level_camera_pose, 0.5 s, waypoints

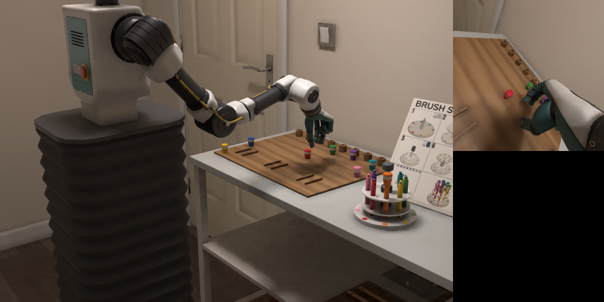R 278 602 1851, 1 100 3, 56 -4 83, 33, tips 15 23 124, 24 71 125, 6 71 125, -10 40 66, -21 39 59. Base. Camera 691, -1 32 95, 100 3 0
R569651713501600503556496583033t500500500i500500500m500500500r500500500l500500500 B500500500

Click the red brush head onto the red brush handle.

R566657728502600503550496586033l501500500
